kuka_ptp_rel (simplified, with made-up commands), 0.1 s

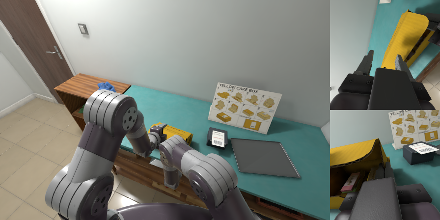R joints -38 54 50 84 60 -90 7, 481 -106 907, 92 -38 -7, -38 -93 -1, 6. L joints -20 20 22 128 -2 -47 -80, 483 25 1036, 77 -32 -55, -56 5 -83, 61. Torso joints 751. Base. Camera 23 3 1632, 72 2 -69, 3 -100 0

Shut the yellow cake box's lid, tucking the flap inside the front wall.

R: PTP_REL {A1 0.00, A2 -0.05, A3 -0.02, A4 0.03, A5 0.01, A6 0.01, A7 -0.05}
R: GRIP(0.0)
L: PTP_REL {A1 -0.39, A2 1.91, A3 0.79, A4 -1.36, A5 0.32, A6 -1.23, A7 -1.59}
